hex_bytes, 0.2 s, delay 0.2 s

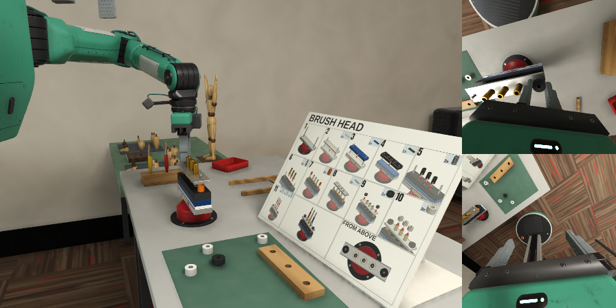R -162 -72 445, 0 100 0, -4 0 -100, 110. L -124 237 955, 0 100 0, 4 0 100, 26. Base. Camera 381, 0 24 97, 100 1 0

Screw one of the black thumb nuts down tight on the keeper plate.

7FF805800800800800000803804800800800AB4FE6800800800
